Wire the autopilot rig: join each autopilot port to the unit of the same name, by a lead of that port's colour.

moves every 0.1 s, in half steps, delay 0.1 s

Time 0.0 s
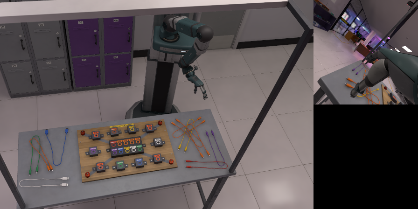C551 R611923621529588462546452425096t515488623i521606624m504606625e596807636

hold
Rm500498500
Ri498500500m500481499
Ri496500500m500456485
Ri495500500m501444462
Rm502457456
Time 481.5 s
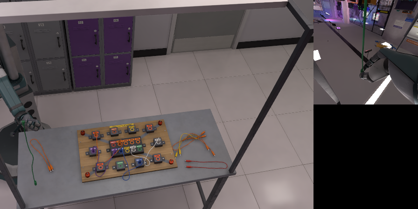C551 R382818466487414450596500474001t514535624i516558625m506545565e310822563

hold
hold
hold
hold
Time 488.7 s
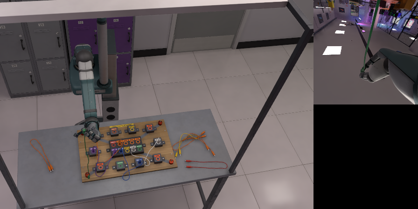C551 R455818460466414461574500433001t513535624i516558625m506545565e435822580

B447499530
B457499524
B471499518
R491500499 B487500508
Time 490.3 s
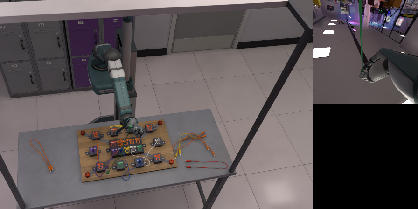C551 R499818469470414458581500441001t513535624i516558625m506545565e467822586

hold
hold
hold
hold
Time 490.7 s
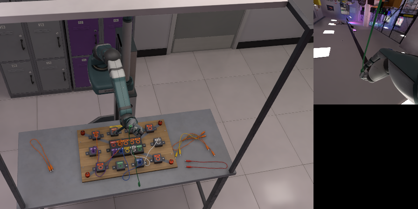C551 R499818469470414458581500441001t513535624i516558625m506545565e467822586

hold
hold
R491500499
R478502499500502500500
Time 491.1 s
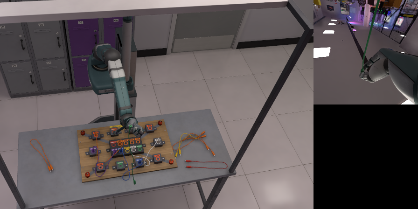C551 R499818469470414458581500441001t513535624i516558625m506545565e467822586

R459502495500506500500
R442504492500508500500
R433504491501510498500
R429506491501510498500
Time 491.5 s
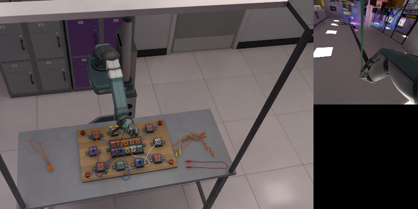C551 R491819468468415459578500438001t513535624i516558625m506545565e464822586

R427506490501510498500
R428506488501510498500
R428506488501510498500
R428508488501510498500
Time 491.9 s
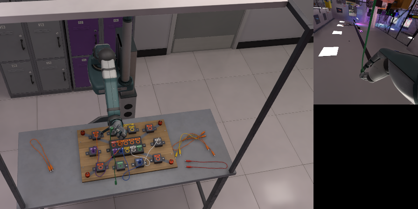C551 R477820466465415461574500433001t513535624i516558625m506545565e459821585

R427506490501510498500
R427506490501510498500
R427506490501510498500
R427506490501510498500
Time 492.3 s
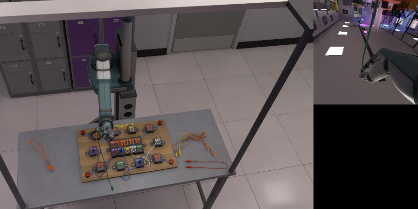C551 R462822463461416463569500428001t513535624i516558625m506545565e453821583

R428506488501510498500
R428506488500512500500
R427508490500512500500
R427508490501510498500
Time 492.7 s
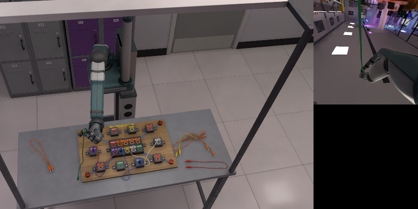C551 R447823461458416466563500423001t513535624i516558625m506545565e448823582

R429506491501510498500
R429506491501510498500
R428506488501510498500
R428506488501510498500
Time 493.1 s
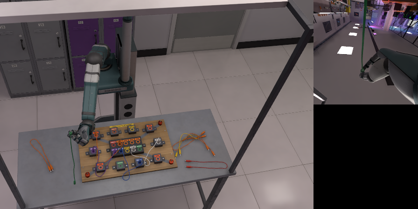C551 R432825459455416468558500418001t513535624i516558625m506545565e443826580

R427506490501510498500
R429508491501508498500
R427506490501508498500
R429508491501510498500
